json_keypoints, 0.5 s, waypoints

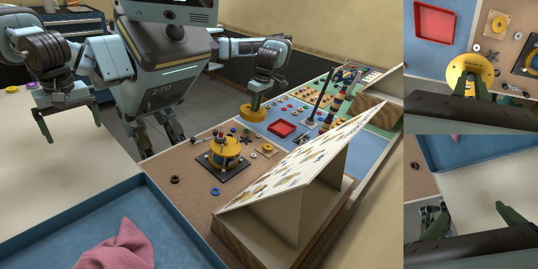R 295 -439 210, 0 0 -100, 0 -100 0, 110. L 430 206 124, 0 0 -100, 0 -100 0, 19. Base. Camera 862 -513 577, -57 55 -61, 66 75 6
{"right": {"points": [294.7, -439.2, 330.4, 294.9, -374.1, 210.5, 294.8, -504.1, 210.3]}, "left": {"points": [430.2, 206.7, 243.7, 429.9, 186.6, 123.8, 429.8, 225.6, 123.6]}, "base": [0.0, 0.0, 0.000]}

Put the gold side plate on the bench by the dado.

{"right": {"points": [294.5, -439.2, 330.7, 294.7, -374.1, 210.7, 294.6, -504.1, 210.7]}, "left": {"points": [407.6, 284.3, 179.4, 407.1, 269.5, 59.4, 407.0, 298.8, 59.4]}, "base": [0.0, 0.2, 0.000]}
